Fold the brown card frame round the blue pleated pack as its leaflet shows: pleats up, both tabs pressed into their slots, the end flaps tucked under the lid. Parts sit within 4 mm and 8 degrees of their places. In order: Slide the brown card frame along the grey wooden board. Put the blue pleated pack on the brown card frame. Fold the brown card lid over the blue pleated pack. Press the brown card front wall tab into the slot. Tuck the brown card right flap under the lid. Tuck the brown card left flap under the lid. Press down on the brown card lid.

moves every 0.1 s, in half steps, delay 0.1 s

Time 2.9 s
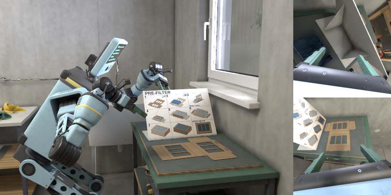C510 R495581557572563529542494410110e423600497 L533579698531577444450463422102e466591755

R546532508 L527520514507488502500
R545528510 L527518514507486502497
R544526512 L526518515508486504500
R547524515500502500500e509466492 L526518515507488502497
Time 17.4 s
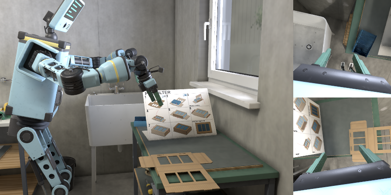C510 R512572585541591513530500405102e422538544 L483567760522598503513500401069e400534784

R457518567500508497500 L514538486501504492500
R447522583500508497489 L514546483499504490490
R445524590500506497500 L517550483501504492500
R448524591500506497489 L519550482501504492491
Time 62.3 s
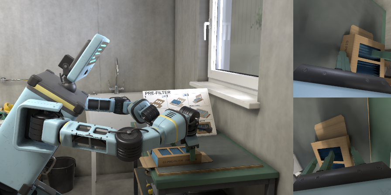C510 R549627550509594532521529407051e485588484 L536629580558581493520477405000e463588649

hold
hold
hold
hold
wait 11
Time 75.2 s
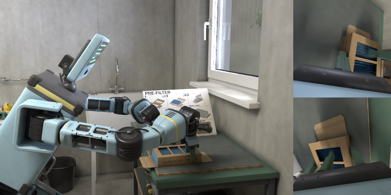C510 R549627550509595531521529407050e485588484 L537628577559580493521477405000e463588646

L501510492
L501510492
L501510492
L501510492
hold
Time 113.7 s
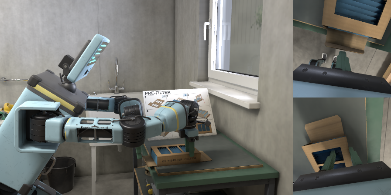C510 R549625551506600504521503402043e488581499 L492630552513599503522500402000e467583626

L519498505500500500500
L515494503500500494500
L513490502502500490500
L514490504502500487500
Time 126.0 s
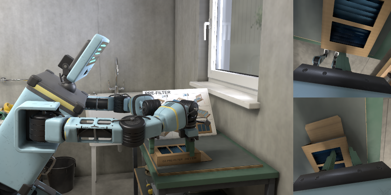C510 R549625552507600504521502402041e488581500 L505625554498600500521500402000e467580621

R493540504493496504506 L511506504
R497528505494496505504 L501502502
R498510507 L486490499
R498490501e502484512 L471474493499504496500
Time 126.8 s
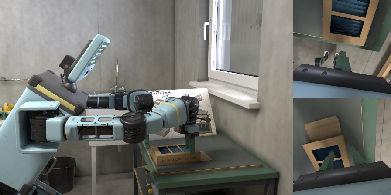C510 R548618548505600501518500402040e488576496 L499615551508600499509498400012e467574622

R472490435501534507500 L467494442500528484500
R470498434501534507484 L467500442500528484520
R470502434499534508500 L467504442498528486500
R471506438499534508490 L468506443497528484505
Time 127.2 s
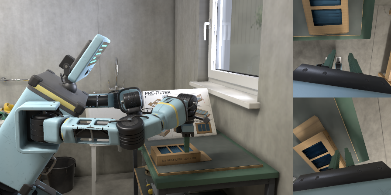C510 R541616534500600500493501400009e486579481 L492614539519598496488498401050e466573615

R477506448499534508500 L473506452499530483500
R482506463501530507500 L482504466500526484500
R490504482500518506500 L491502484498516491500
hold
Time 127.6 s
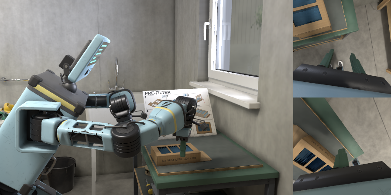C510 R537617524496600501469500405000e483581473 L486615530529595490468500405052e466572612

L501500502500500500500
R500500500500500500500
L499502498
B500497503
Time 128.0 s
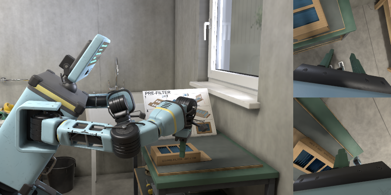C510 R537617524495600501468499405000e483581473 L486615529529595490467500406052e466572612

B501493509
B503489516
B504484522
B505479528
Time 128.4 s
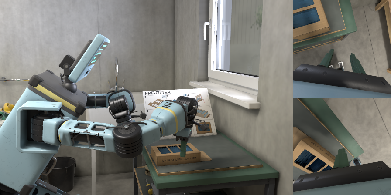C510 R539617526495600501472499404000e489581474 L489615530529595491470500404052e465572612

B506475533
B507472538
B507470543
B508467546
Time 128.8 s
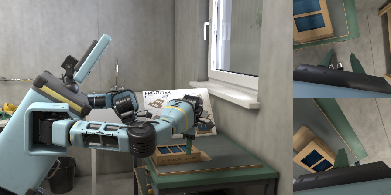C510 R546617533495600500482499402000e503581476 L496615532530595494481500402052e464572611

B509465548
R502502499 B509464549
B509464550
B509464550
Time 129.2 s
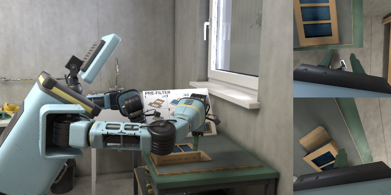C510 R554617543495600499495499400000e516581480 L504615535531595498493500400052e462572610

B509464550
B509466547
B508467545
B507470541
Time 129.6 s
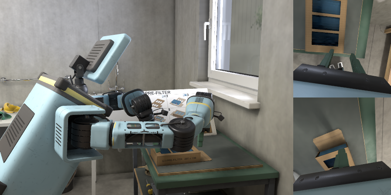C510 R562617558495600499512499401000e537581490 L514615542531595503510500401052e460572608

B507473537
B506476533
B504480528
B503485521
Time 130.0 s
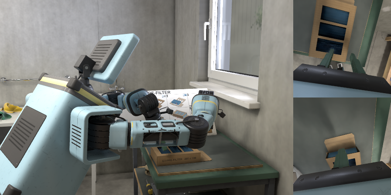C510 R566617568495600498522499403000e548581498 L520615547530595506521500402052e459572606

B502490514
B502494508
hold
hold
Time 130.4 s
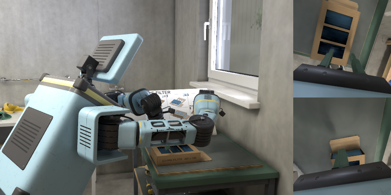C510 R567617571495600498526499403000e551581500 L522615548530595508525500403052e459572606

hold
hold
hold
hold
Le500512500
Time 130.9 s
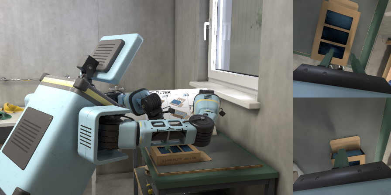C510 R567617571495600498526499403000e550581500 L522615548530595508525500403052e459572606

Le503526495
Le503534495
R507504499 L500506497e504534492
R519510497500502497500 L502518490500504500500
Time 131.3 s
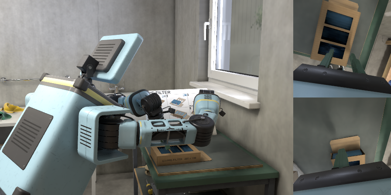C510 R567618571495600498526499403000e550581500 L522615548530595507525500403052e460579605

R530522493 L504530486
R539536491500502497500 L504538489500504500500
R540546492502504496500 L502538493500504500500
R533552496502504496500 L500534497
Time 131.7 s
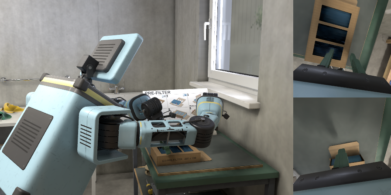C510 R574623570497600498524499403000e550583499 L523622546530595507522500402052e460583604

R523550496 L498528501
R513540500500502497500 L498530501
R508532501500504497500 L498532504498500501496
R504526502500502497500 L496532508
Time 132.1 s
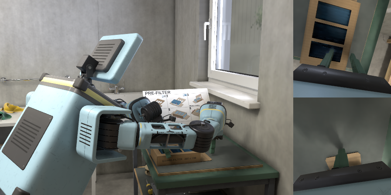C510 R578632569500600499522499403000e550587499 L523624546531595508521501402052e460583604

R497518500 L498532510
R489510499 L498532507495500504496
R482510497
R479510497 L498532504495500504496
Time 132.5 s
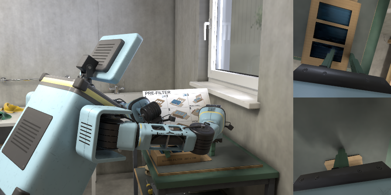C510 R578635569501600500522499402000e550588497 L522624546532594508521502402046e460583604

R482510497
R487510498
hold
L498532504495500504506
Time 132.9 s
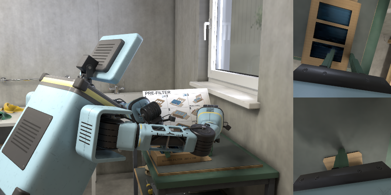C510 R575635569502600500522499402000e551589496 L522624546532594508521502402046e460583604

hold
R494508500498500507500
R497506500496500514500
R498504501495500519500
R498500501495498525500
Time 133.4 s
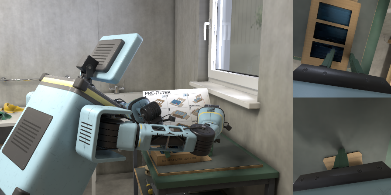C510 R575634568496600498522499402000e550588498 L522624546532594509521502402046e460583604

R496496501495498528500
R494490502493500529500
R490484501493500526500
R492480499495500522500
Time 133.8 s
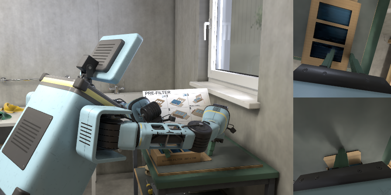C510 R575633568479598495522499402000e548587505 L522624546532594509521502402046e460583604

R490480498496500517500
R486476499498498513500
R482476497498498510500e502488496
R478478495e509484482
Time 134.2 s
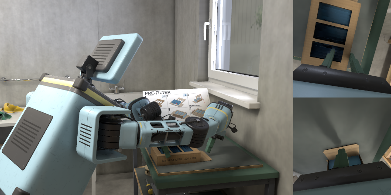C510 R571627568465593492522500403000e547584509 L522624546532594509521502402046e460583604

R475480495e512484474
R473480496e511484473
R471482496500500503500e509482474
R469482495498500507500e506482479
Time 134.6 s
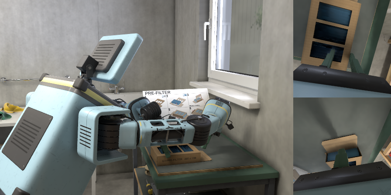C510 R565623566464593491523499403000e550580503 L522624546532594508521502402046e460583604

R469484495498500510500e504482483
R472488495498500513500e502486487
R478494495498500510500e502492490
R485500497e502498490
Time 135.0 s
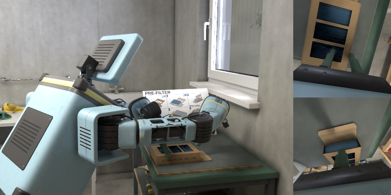C510 R558620565458590490522499403000e551578500 L522624546532594509521502402046e460583604

R490506501502500499500e502498487
R498516501502500493500
R507520502502500487500
R518520506502500487500
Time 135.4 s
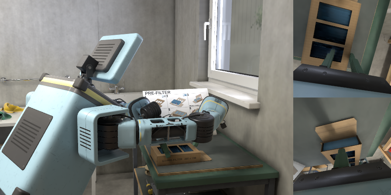C510 R556621564460591490522500403000e551577498 L522624546532594509521502402046e460583604

R524518506502500490500
R522520505502502493500
R517526504
R513534502498500501500
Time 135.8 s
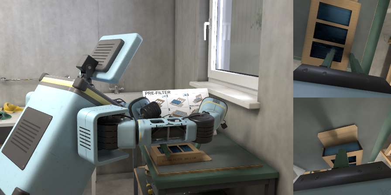C510 R560624565467594493522500402000e551578498 L522624546532594509521502402046e460583604

R505526503498500504500
hold
hold
hold
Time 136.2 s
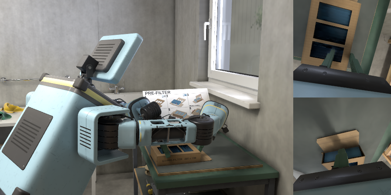C510 R561628565465593492522499402000e551580499 L522624546532594509521502402046e460583604

hold
R521500506502500490500
R539500509505500478500
R554506512507500471500
R561514514505500469500
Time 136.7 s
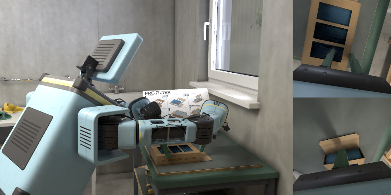C510 R566628567476597494522500402000e551578498 L522624546532594509521502402046e460583604

R557524515505500469500
R544528512507500474500e502498493
R522530505504500483500
R503526500501500492500
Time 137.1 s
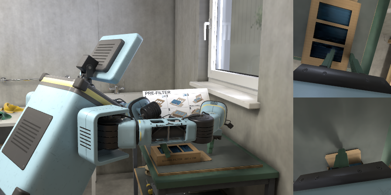C510 R577632569496600498522499402000e551578498 L522624546532594509521502402046e460583604

R490518498
R485506497
R489500499500500503500
R493496501498500510500
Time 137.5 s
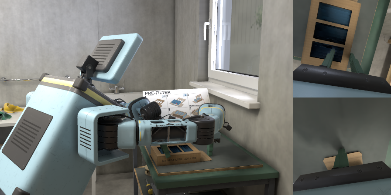C510 R575635568499600499522499402000e551579496 L522624546532594509521502402046e460583604

R492490499496500517500
R490486501495500519500
R487482500495498522500
R484480500495498525500
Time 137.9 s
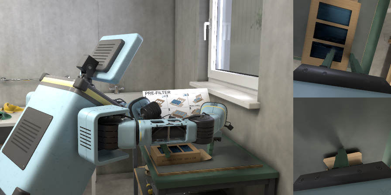C510 R575632568489599497521499402000e551578500 L522624546532594509521502402046e460583604

R479478500495498525500
R475478498495498522500
R473478496497500518500
R473480496497500515500
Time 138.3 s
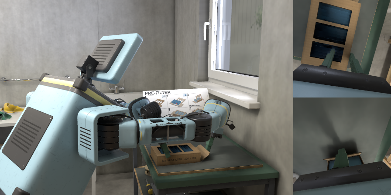C510 R572627568475597494522499402000e550578503 L522624546532594509521502402046e460583604

R472480495496500514500
R472482495496498511500
R482488497
R494496500500500503500
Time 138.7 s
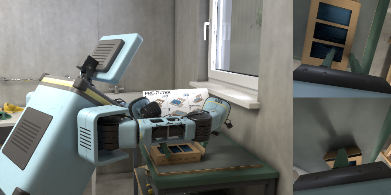C510 R565623566466594491522499403000e550577502 L522624546532594509521502402046e460583604

hold
hold
hold
R486494499498500504500
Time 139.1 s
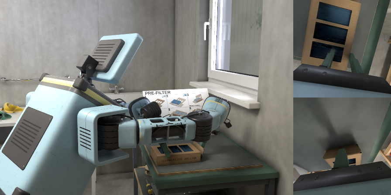C510 R565622566466594492522499402000e550577502 L522624546532594509521502402046e460583604

R473488496498500507500e502494487
R471488493499500508500e505494488
R475490495498500510500e502498490
R479498497
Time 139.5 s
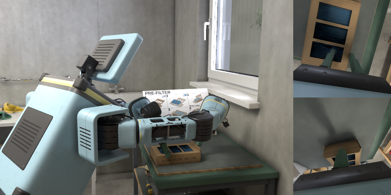C510 R560620565462592491522500402000e551576499 L522624546532594509521502402046e460583604

R480506498
R489516499500500497500
R496524501500500494500
R505530503500500494500
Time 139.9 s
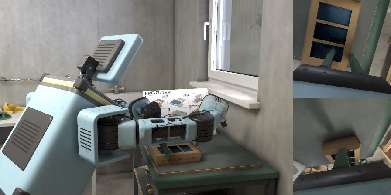C510 R557619564462592491522500402000e551577497 L522624546532594509521502402046e460584604

R518536506500500494500
R524536506500500494500
R519530505
R514530504
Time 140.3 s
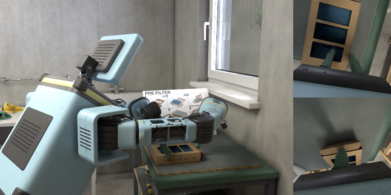C510 R560623565466594491522499403000e551578498 L522624546532594509521502402046e460583604

R508530504498500501500
R501524502
hold
hold
